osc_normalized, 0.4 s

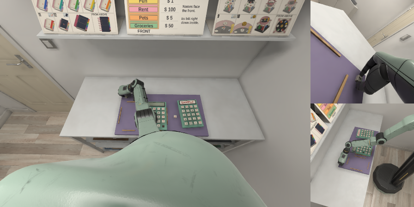R 604 461 880, 24 14 -96, -21 97 9, 10, tips 19 34 149, 21 75 150, 8 53 90, -13 48 80. Base. Camera 94 21 1754, 50 16 -85, 31 -95 0

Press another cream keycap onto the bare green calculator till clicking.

[0.002, -0.003, 0.188, -0.002, 0.000, -0.007, 1.00, 0.008, 0.040, -0.006, 0.008, -0.048, -0.014, 0.001, 0.001, -0.039, 0.000, 0.000, -0.034, 0.000, 0.000, 0.000]
